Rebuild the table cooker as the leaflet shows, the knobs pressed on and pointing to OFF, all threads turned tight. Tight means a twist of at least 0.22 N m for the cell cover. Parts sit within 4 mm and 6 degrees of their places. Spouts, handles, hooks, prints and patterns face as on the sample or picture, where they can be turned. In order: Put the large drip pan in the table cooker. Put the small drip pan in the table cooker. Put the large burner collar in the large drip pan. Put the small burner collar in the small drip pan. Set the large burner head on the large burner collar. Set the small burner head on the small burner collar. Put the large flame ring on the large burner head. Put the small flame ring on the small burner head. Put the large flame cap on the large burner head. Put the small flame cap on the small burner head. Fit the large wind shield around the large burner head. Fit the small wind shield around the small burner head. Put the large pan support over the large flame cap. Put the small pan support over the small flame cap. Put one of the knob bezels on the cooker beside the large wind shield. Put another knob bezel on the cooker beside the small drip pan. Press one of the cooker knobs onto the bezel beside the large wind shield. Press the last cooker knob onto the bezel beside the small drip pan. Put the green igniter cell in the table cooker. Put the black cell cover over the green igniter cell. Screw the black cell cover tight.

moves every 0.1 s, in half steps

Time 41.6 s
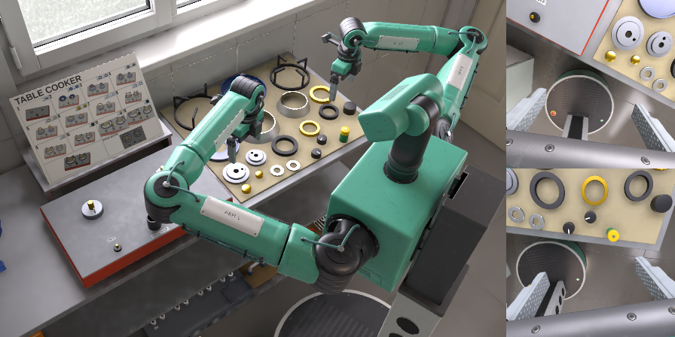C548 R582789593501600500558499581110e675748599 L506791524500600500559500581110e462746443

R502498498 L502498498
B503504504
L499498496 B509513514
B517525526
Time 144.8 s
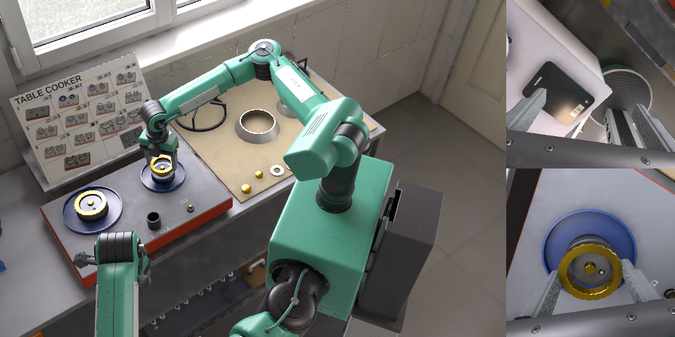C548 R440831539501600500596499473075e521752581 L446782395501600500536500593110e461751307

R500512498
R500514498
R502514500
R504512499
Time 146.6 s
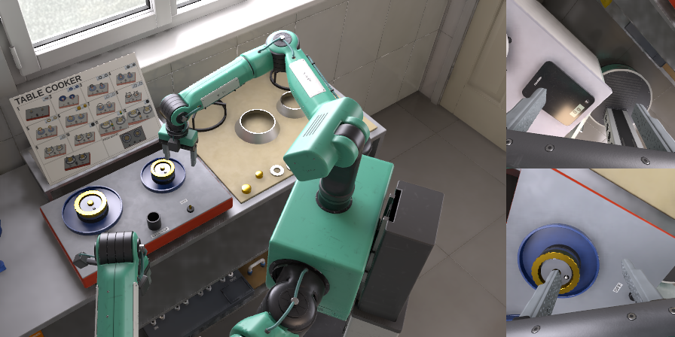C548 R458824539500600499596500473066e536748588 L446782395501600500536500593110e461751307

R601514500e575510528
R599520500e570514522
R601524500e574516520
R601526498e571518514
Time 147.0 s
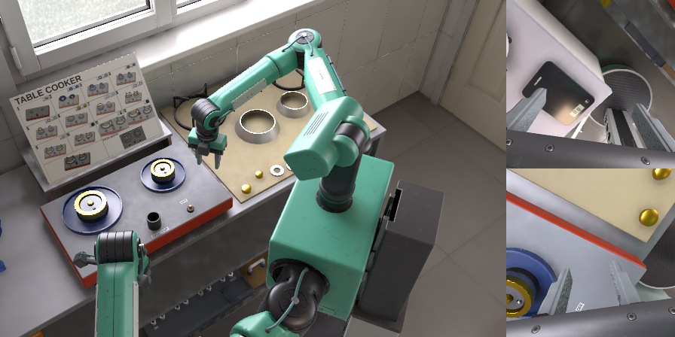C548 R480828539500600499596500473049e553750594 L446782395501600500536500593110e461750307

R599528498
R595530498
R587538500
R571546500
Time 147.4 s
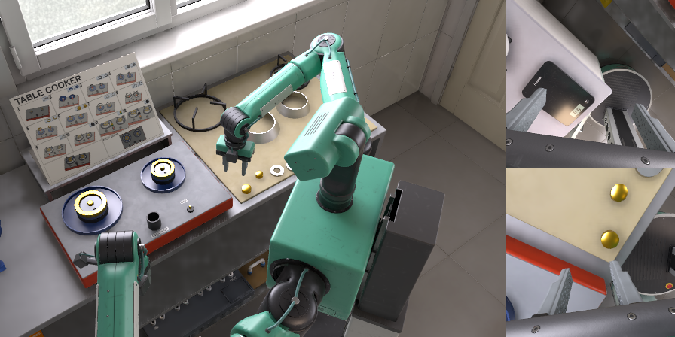C548 R500835539500600499596500473049e571756596 L446781395501600500536500593110e461750307

R550554499502500498500
R530556500
R514542500
R506526501
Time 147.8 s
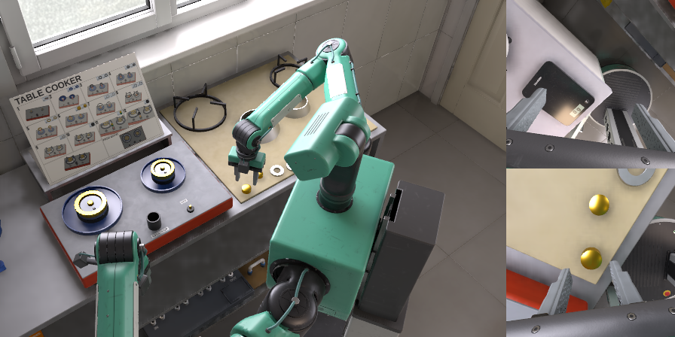C548 R508846539501600500596499473049e575760596 L445782395501600500536500593110e461750307

hold
R502502500
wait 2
R502498500
hold
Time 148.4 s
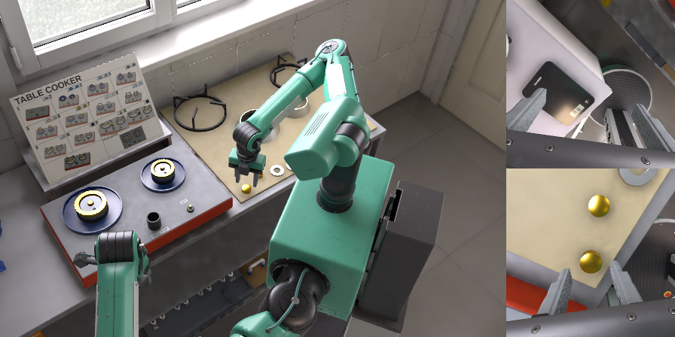C548 R508848539501600500596499473049e575760596 L446782395501600500536500593110e461750307

R502504500e494494503
R502516498
R502524498500498502500
R502528498
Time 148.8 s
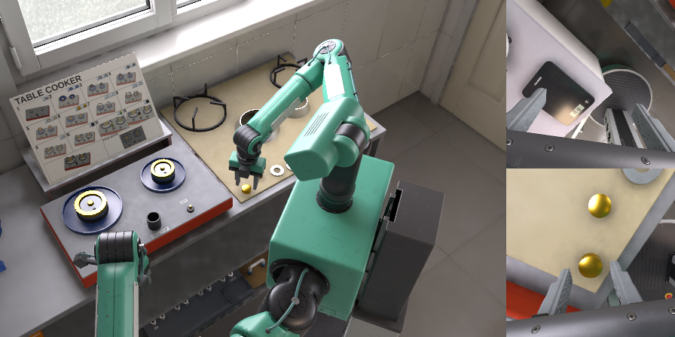C548 R508852539500600500597500474049e573761596 L446782395501600500536500593110e461751307

R502524500
R502518500
R502510500
hold
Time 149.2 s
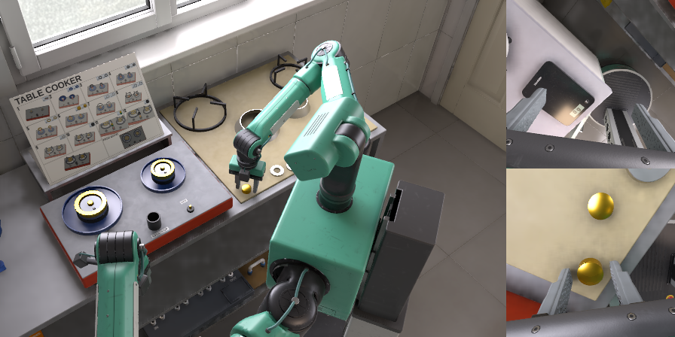C548 R508856539500600500597500474049e572762596 L446782395501600500536500593110e461751307

hold
R502498500500502500460
R502498500500502500460
R502498500500500500461
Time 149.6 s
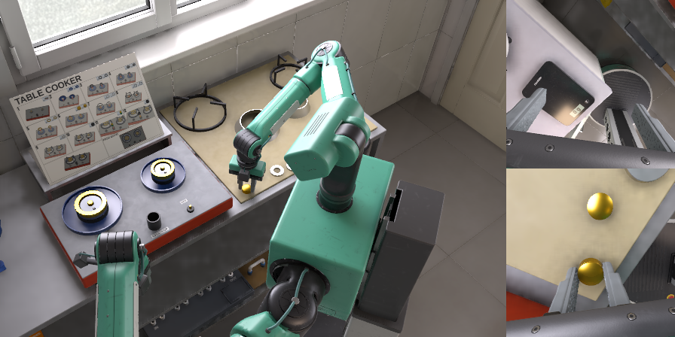C548 R508856539500600500596500474031e572762596 L446782395501600500536500593110e461751307

hold
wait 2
R500482498
R495462497
R483438492
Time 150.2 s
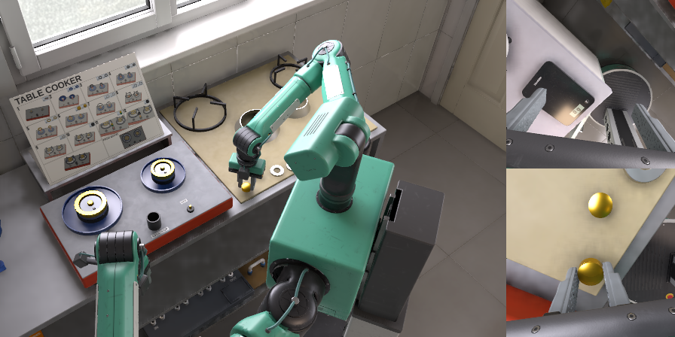C548 R508852539500600500596500474031e573761596 L446782395501600500536500593110e461751307

R468420488e480470499
R451420481e451466497
R434432477e433470496
R419450473e414474490
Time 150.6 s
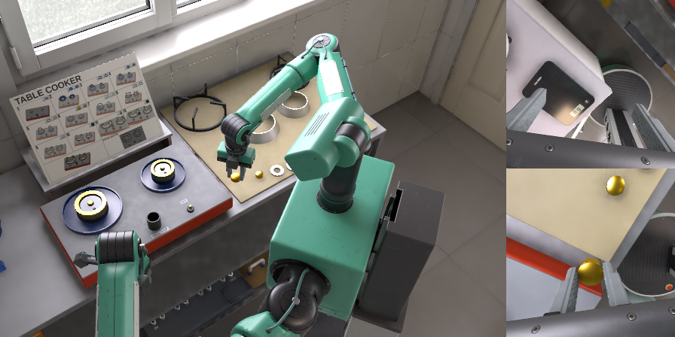C548 R497836535500600500596500474031e564755596 L446782395500600500536500593110e461751307

R411468472e400478482
R405478469e396482477
R405484469e401488472 Le497506505
R405486469e406492467
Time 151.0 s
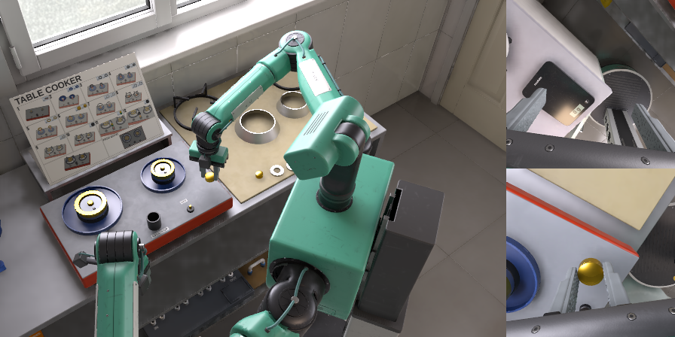C548 R476831529501600500596499474031e542751591 L446781395500600500536500593110e461751307

R403486470e412494464
R405484471e413494458
R407486471e419498457
R405486469e420496451
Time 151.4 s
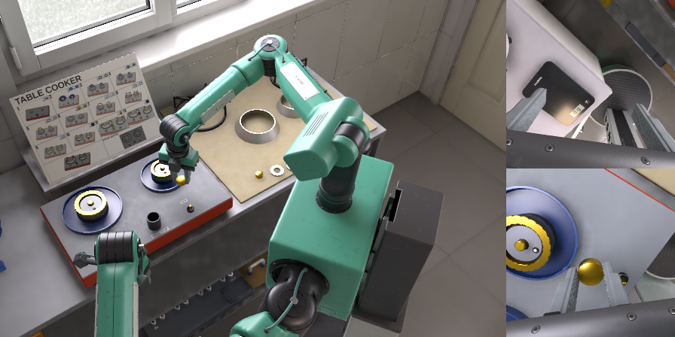C548 R454828522501600500596499474031e523749582 L445782395501600500536500593110e461751307

R403486470
R405484471
R405482471
R405484471
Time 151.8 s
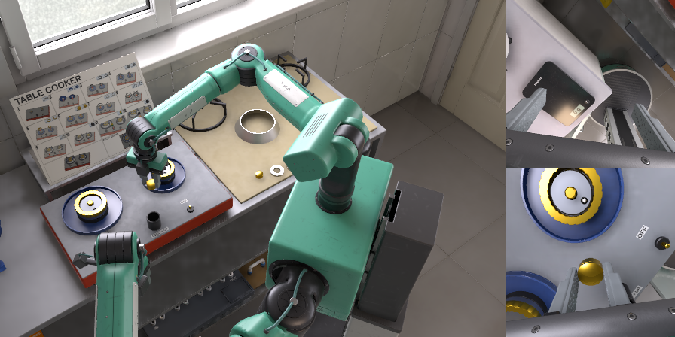C548 R432825515501600500596499474031e506749570 L445782395500600500536500593110e461752307

R407486471
R407486471
R405488471
R403490472
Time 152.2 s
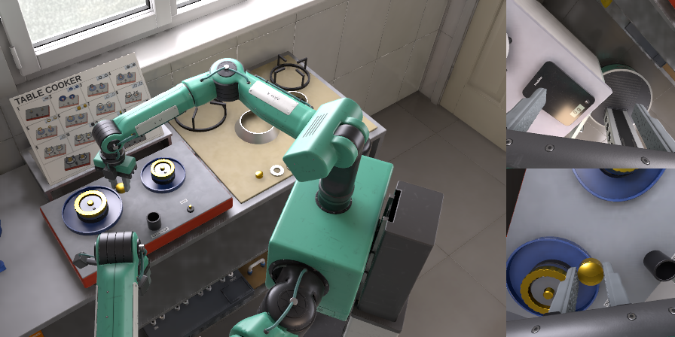C548 R410823508501600500596499474031e492751553 L445782395500600500536500593110e461752307

R407496473
R422510479
R439520485
R462522491
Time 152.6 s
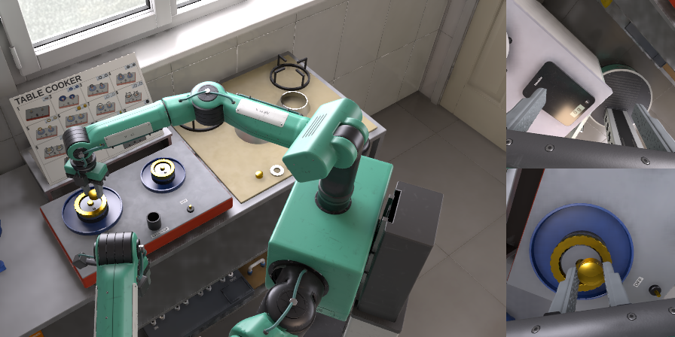C548 R393825502501600500596499473031e480757533 L445782395501600500536500593110e460752307

R483516496
R496508503
hold
hold
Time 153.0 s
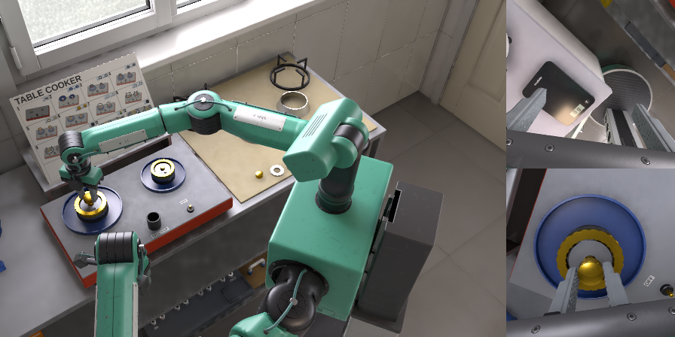C548 R390828501501600500596500474031e479759529 L446782395501600500536500593110e460752307

hold
R504500501
R504506501
R502510502
R502508502
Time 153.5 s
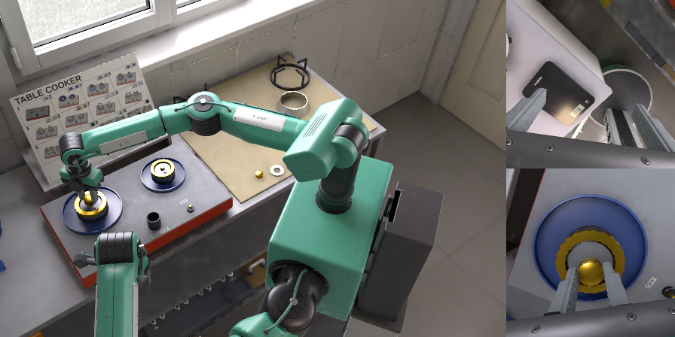C548 R390830501501600500596499474031e479760529 L445782395501600500536500593110e460752307

R502508502500500502500
R504510501
R504510501
R504508501
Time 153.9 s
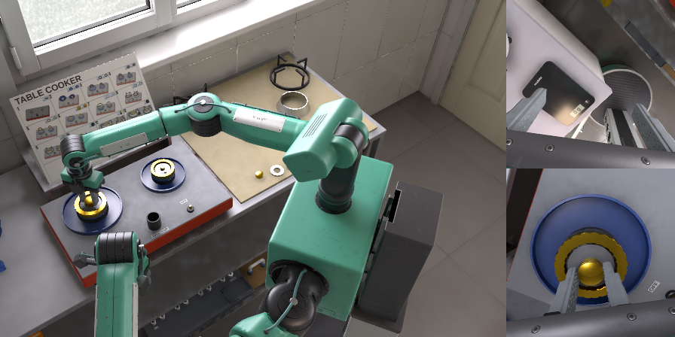C548 R390832502500600500596500474031e479761529 L445782395501600500536500593110e460752307

R504506499500500500513
hold
R502500502
hold
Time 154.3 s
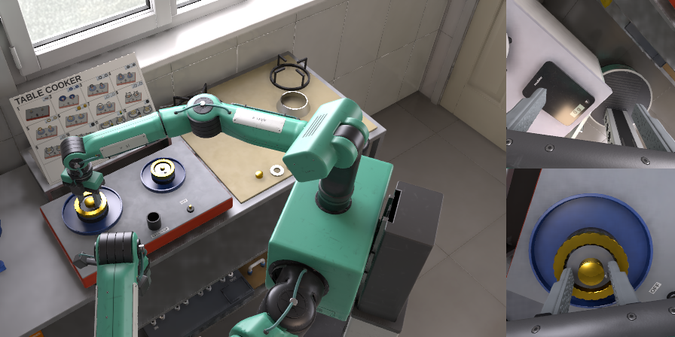C548 R390833501500600500596500474044e479761529 L445782395501600500536500593110e460752307

hold
hold
R506478501
R513460504
R526452510
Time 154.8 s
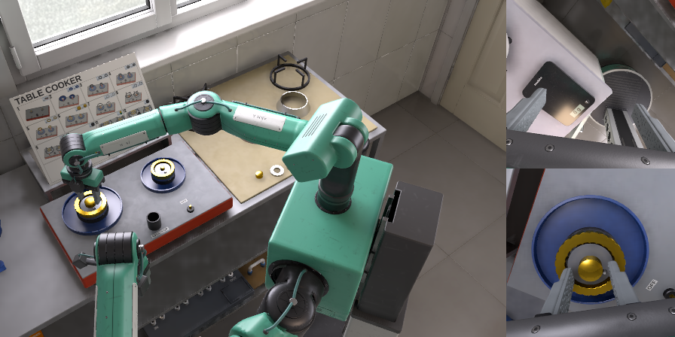C548 R390830502500600500596500473044e479759531 L445782395501600500536500593110e460752307

R543456516
R567468527e539466577
R586484536498500500497e547472590
R599496540
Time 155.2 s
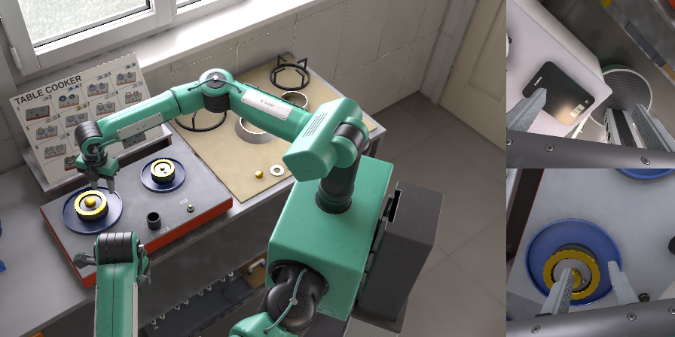C548 R403822507499600500596501474042e488751548 L445782395501600500536500593110e461751307

R601502542500500498500
R601504542
R599502540
R603502540
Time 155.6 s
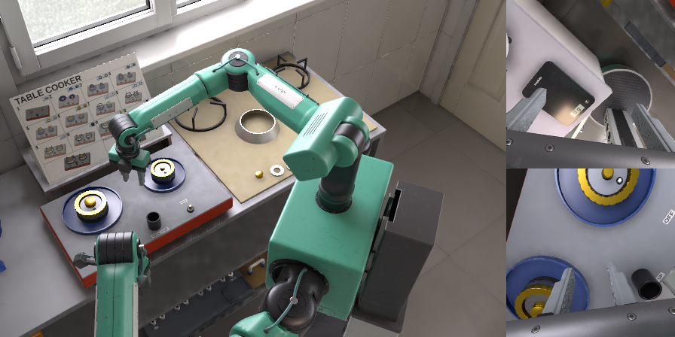C548 R425823516499600500596501474041e503749567 L445782395501600500536500593110e461751307

R603504540
R601504542
R599504542e576494552
R599508540
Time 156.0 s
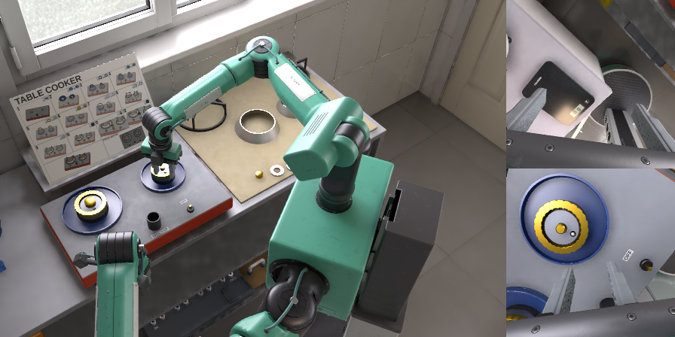C548 R446823525499600500596501474041e521747581 L446782395501600500536500593110e461751307

R601512540500500498500
R597516541
R599524540
R597528539
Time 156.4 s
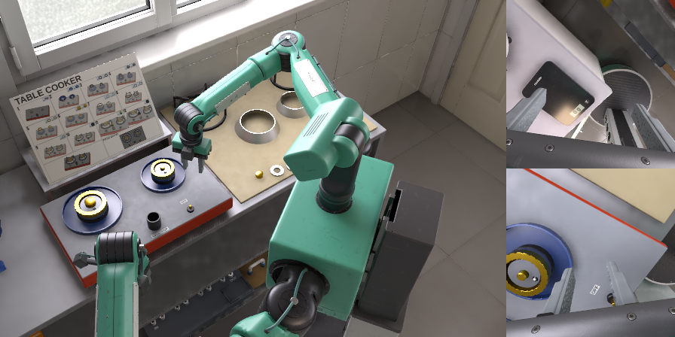C548 R468827534499600500596500474041e541750590 L446782395501600500536500593110e461751307

R594528537
R594528537e592516521
R597530539e597514516
R594530537
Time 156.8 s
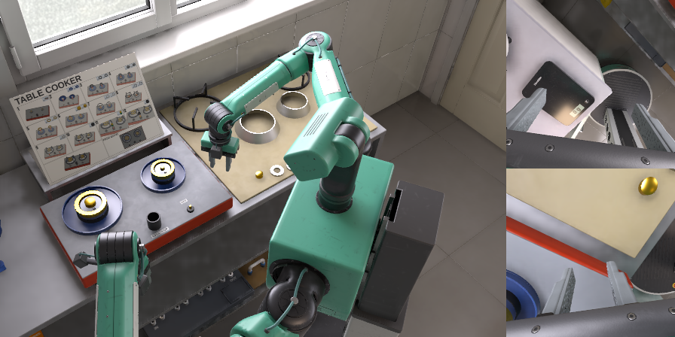C548 R489833543500600500596500474041e563754596 L446782395501600500536500593110e461751307

R594534537
R592536535
R590536535
R577536531
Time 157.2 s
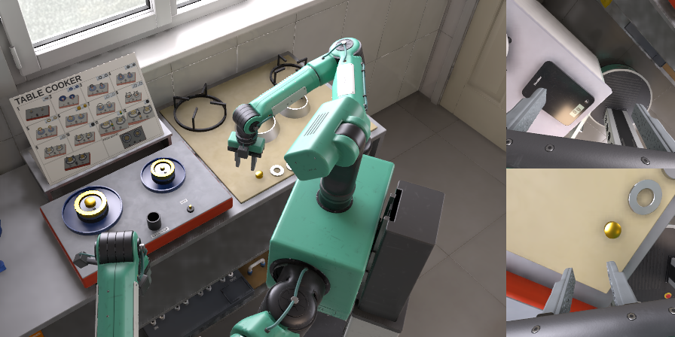C548 R509841551500600500596500474041e587759595 L446782395501600500536500593110e461751307

R562536523
R543528516500500498500
R523516509
R509506505
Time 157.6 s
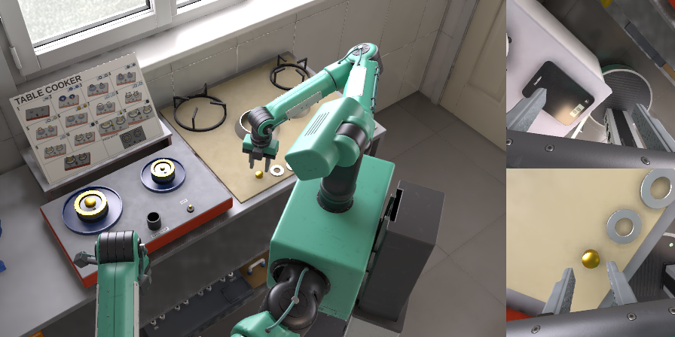C548 R519847555500600500597500474041e598761593 L446781395500600500536500593110e460751307

hold
hold
R502498498
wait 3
R500498498
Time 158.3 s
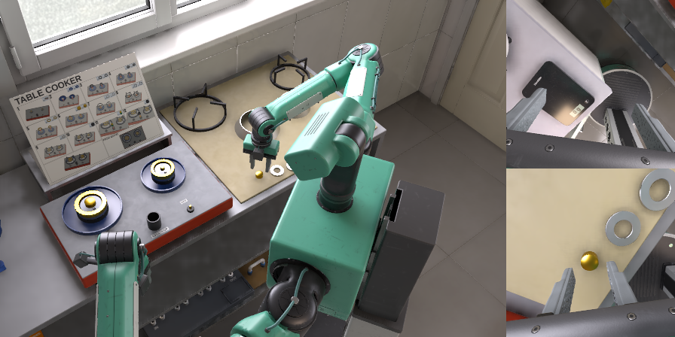C548 R519848555501600500596499474041e599761593 L446782395500600500536500593110e460751307

hold
hold
hold
R502512500
R502526502
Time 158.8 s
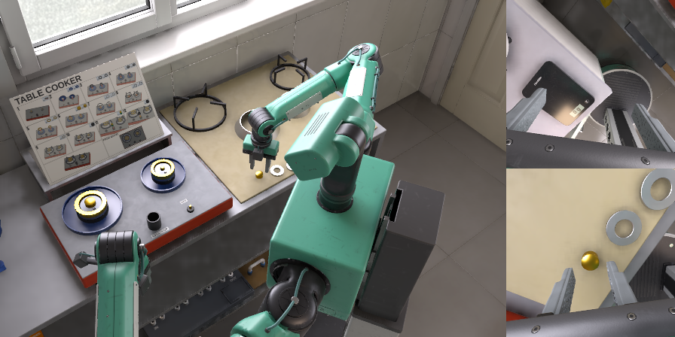C548 R519849555501600500596499474041e598761593 L446782395500600500536500593110e460751307

R502528502
R502526500
R502520498
R502514498
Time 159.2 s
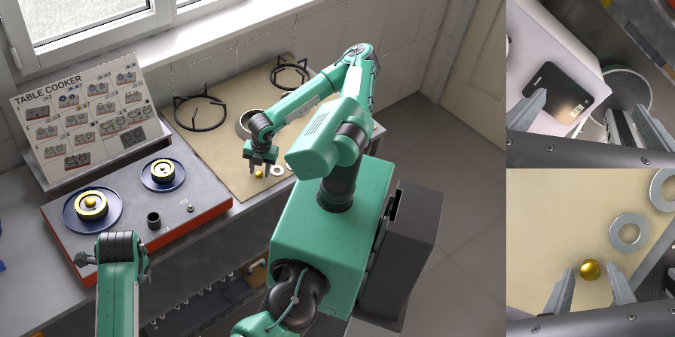C548 R519855555501600500596499474041e595762594 L446782395501600500536500593110e460751307

hold
R500500500
R500498500500500502460
hold
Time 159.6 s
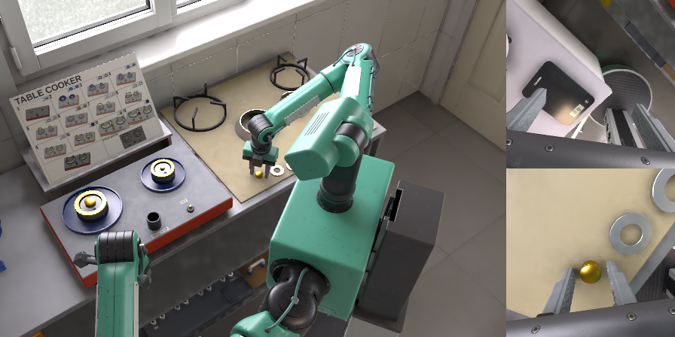C548 R519856556500600500597500474040e595762594 L446782395500600500536500593110e460751307

hold
hold
hold
hold
R497482496
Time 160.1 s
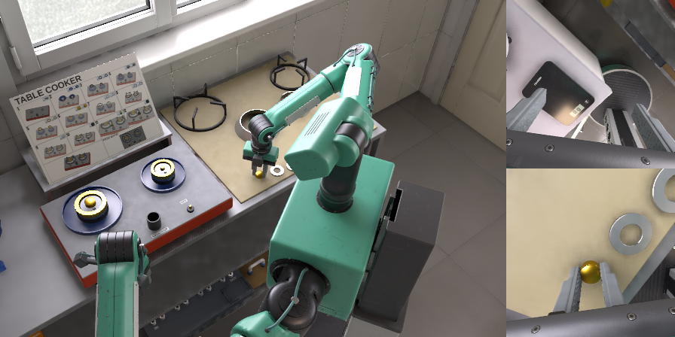C548 R519855555500600500596500474024e595762594 L446782395501600500536500593110e460751307

R489464495
R471448492
R450442487
R429444484e423478513 Le498502502
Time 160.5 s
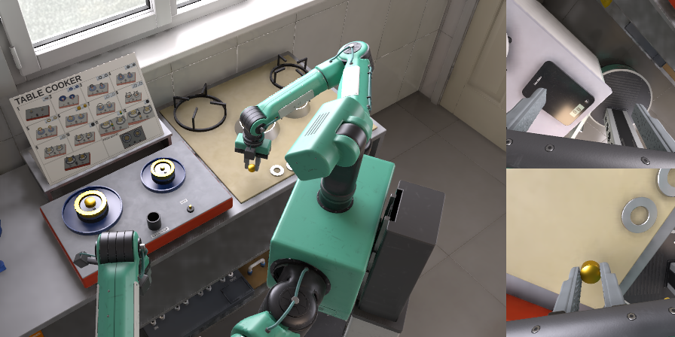C548 R510844553500600500596500474024e591761595 L446781395500600500536500593110e460751307

R417452482
R411454483
R408456481
R408456481
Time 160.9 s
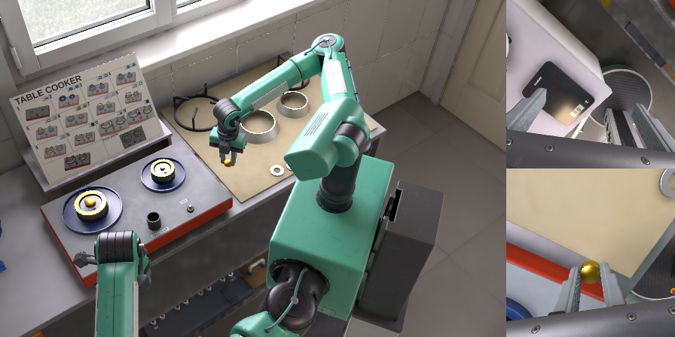C548 R490835550500600500596500474024e570755596 L445782395500600500536500593110e460751307

R408460481e401474488
R406462479
R406460479
R408464481
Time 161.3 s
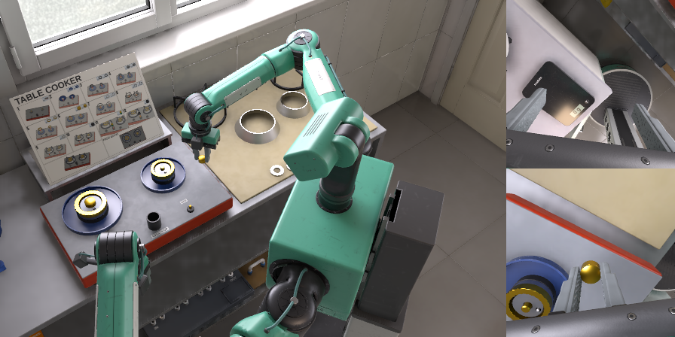C548 R469827545500600500596500474024e550750593 L445782395500600500536500593110e460751307

R406466481
R404474480e412484466
R406486481e414488462
R419502483
